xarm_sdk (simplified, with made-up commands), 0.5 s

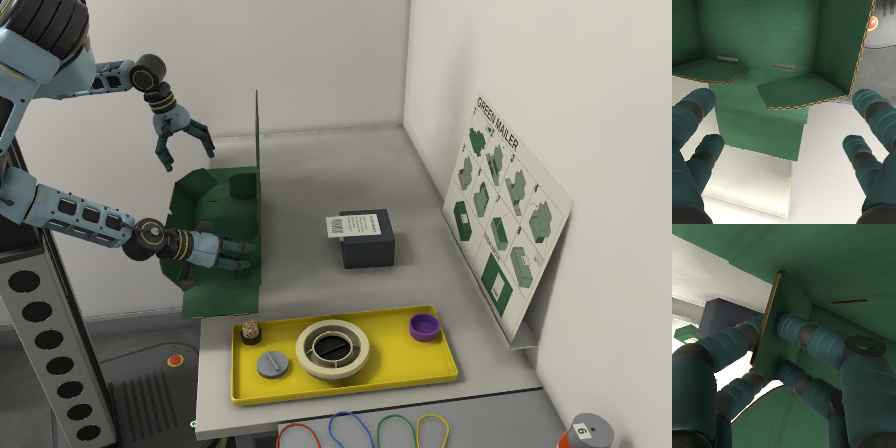R 316 -199 834, 85 9 -51, -26 93 -27, 0, tips 19 -11 129, 19 3 128, -19 1 128, -19 -12 130. L 284 120 917, 25 -7 -97, -93 26 -26, 90, tips 19 53 131, 19 -53 131, -19 -53 131, -19 53 131. Base. Camera 106 -1173 1615, 32 74 -59, 91 -41 -1
right.set_servo_cartesian([315.8, -199.3, 833.6, -152.6, 54.7, -141.2])
right.set_gripper_position(0)
right.move_thumb(18.9, -10.8, 129.1)
right.move_index(18.6, 2.6, 128.1)
right.move_middle(-18.6, 0.7, 127.6)
right.move_ring(-18.6, -11.7, 130.4)
left.set_servo_cartesian([283.5, 120.4, 916.5, -164.8, 0.2, -105.3])
left.set_gripper_position(685)
left.move_thumb(18.8, 53.2, 131.1)
left.move_index(18.6, -53.1, 130.9)
left.move_middle(-18.6, -53.3, 130.9)
left.move_ring(-18.6, 53.1, 130.9)
base.move(0.0, 0.0, 0.0)

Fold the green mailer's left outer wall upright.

right.set_servo_cartesian([316.8, -200.3, 832.1, -151.6, 54.0, -140.5])
right.move_thumb(18.8, 13.3, 114.8)
right.move_index(18.6, -29.4, 102.9)
right.move_middle(-18.6, -28.3, 104.6)
right.move_ring(-18.6, 28.2, 97.5)
left.set_servo_cartesian([264.0, 174.8, 892.3, -154.7, -0.1, -105.9])
left.set_gripper_position(687)
left.move_thumb(18.8, 53.4, 131.0)
left.move_index(18.6, -53.5, 130.8)
left.move_middle(-18.6, -53.2, 130.8)
left.move_ring(-18.6, 53.5, 130.9)
